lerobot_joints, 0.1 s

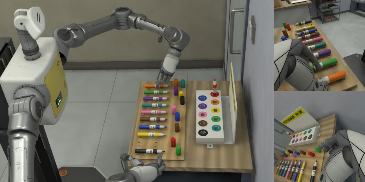R joints 11 72 -5 92 -51 68 -154, 521 -346 177, -27 91 -32, 93 16 -34, 104, tips 9 -10 133, 25 112 135, 6 113 135, -11 113 131. L joints 57 64 -51 97 127 -85 -40, 526 253 49, -46 0 -89, 2 100 -1, 19, tips 14 -26 134, 16 -75 135, 7 -47 80, -10 -43 71. Torso joints 657. Base. Camera 708 -1314 1269, -14 77 -63, 99 10 -10
{"right_j1.pos": 11.3, "right_j2.pos": 71.8, "right_j3.pos": -4.9, "right_j4.pos": 92.2, "right_j5.pos": -50.9, "right_j6.pos": 67.6, "right_j7.pos": -154.1, "right_grip.pos": 100, "right_thumb_x.pos": 8.8, "right_thumb_y.pos": -10.0, "right_thumb_z.pos": 133.1, "right_index_x.pos": 24.9, "right_index_y.pos": 112.3, "right_index_z.pos": 134.9, "right_middle_x.pos": 6.5, "right_middle_y.pos": 112.7, "right_middle_z.pos": 135.3, "right_ring_x.pos": -11.4, "right_ring_y.pos": 113.1, "right_ring_z.pos": 131.3, "left_j1.pos": 56.9, "left_j2.pos": 64.1, "left_j3.pos": -51.2, "left_j4.pos": 97.4, "left_j5.pos": 126.5, "left_j6.pos": -85.3, "left_j7.pos": -40.0, "left_grip.pos": 18, "left_thumb_x.pos": 14.5, "left_thumb_y.pos": -26.0, "left_thumb_z.pos": 134.4, "left_index_x.pos": 16.4, "left_index_y.pos": -74.9, "left_index_z.pos": 135.2, "left_middle_x.pos": 6.9, "left_middle_y.pos": -47.1, "left_middle_z.pos": 80.0, "left_ring_x.pos": -10.5, "left_ring_y.pos": -43.5, "left_ring_z.pos": 70.9, "t1.pos": 657.2, "forward.pos": 0.0, "left.pos": 0.0, "turn_left.pos": 0.0}

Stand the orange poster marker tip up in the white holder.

{"right_j1.pos": 11.4, "right_j2.pos": 71.7, "right_j3.pos": -5.0, "right_j4.pos": 92.1, "right_j5.pos": -50.9, "right_j6.pos": 67.6, "right_j7.pos": -154.1, "right_grip.pos": 100, "right_thumb_x.pos": 8.8, "right_thumb_y.pos": -9.9, "right_thumb_z.pos": 133.1, "right_index_x.pos": 24.9, "right_index_y.pos": 112.2, "right_index_z.pos": 134.9, "right_middle_x.pos": 6.5, "right_middle_y.pos": 112.7, "right_middle_z.pos": 135.4, "right_ring_x.pos": -11.4, "right_ring_y.pos": 113.0, "right_ring_z.pos": 131.4, "left_j1.pos": 56.9, "left_j2.pos": 64.0, "left_j3.pos": -51.2, "left_j4.pos": 97.2, "left_j5.pos": 126.4, "left_j6.pos": -85.4, "left_j7.pos": -40.2, "left_grip.pos": 16, "left_thumb_x.pos": 15.5, "left_thumb_y.pos": -29.0, "left_thumb_z.pos": 134.4, "left_index_x.pos": 16.5, "left_index_y.pos": -73.9, "left_index_z.pos": 135.2, "left_middle_x.pos": 6.8, "left_middle_y.pos": -47.1, "left_middle_z.pos": 79.5, "left_ring_x.pos": -10.5, "left_ring_y.pos": -43.5, "left_ring_z.pos": 70.5, "t1.pos": 657.1, "forward.pos": -0.1, "left.pos": 0.0, "turn_left.pos": 0.0}
